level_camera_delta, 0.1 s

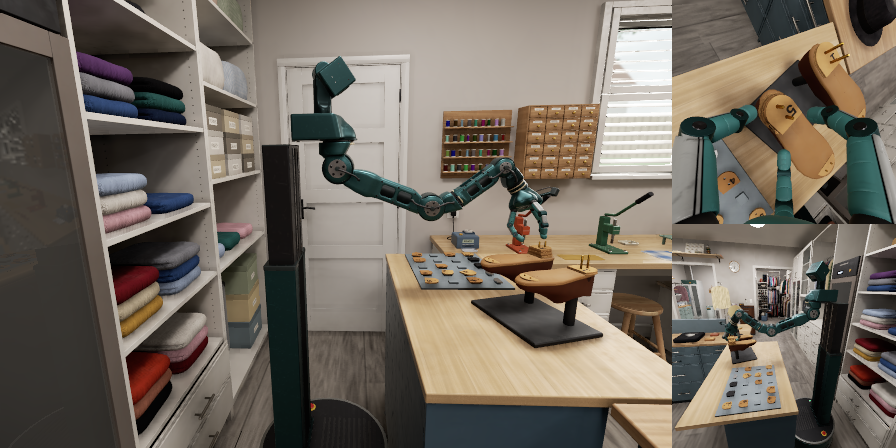R 637 275 1079, 12 85 -52, -84 -19 -50, 68, tips 0 -45 153, 34 20 153, -37 21 152. Base. Camera 1433, 0 21 98, 100 2 0

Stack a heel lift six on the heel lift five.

R491517555499490501499t500500500i500499500m500500500 B500500500
